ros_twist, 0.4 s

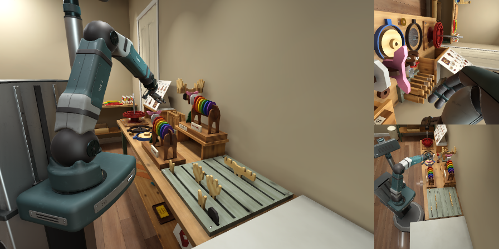R 59 673 1097, 51 55 -66, -73 68 0, 24, tips 15 28 125, 24 66 126, 7 67 125. Base. Camera 462 -386 1254, -21 94 -26, 97 23 3

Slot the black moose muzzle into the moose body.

twist: {linear: {x: 0.000, y: 0.000, z: 0.001}, angular: {x: 0.00, y: 0.00, z: 0.00}}
gripper: {position: 0.024}
thumb: {thumb_x: 0.000, thumb_y: 0.000, thumb_z: 0.000}
index: {index_x: 0.000, index_y: 0.000, index_z: 0.000}
middle: {middle_x: 0.000, middle_y: 0.000, middle_z: 0.000}
cmd_vel: {linear: {x: 0.000, y: 0.000}, angular: {z: -0.006}}
